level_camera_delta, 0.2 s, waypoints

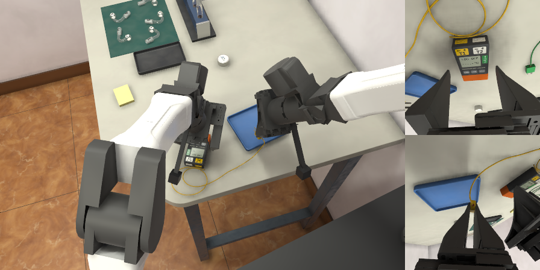R 95 689 421, -41 80 44, -90 -28 -34, 7. L -57 722 415, 10 92 37, -97 2 23, 75. Camera 760, -5 85 52, 100 6 0

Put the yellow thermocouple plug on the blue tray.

R508507531512500490493 L494472478501500500500
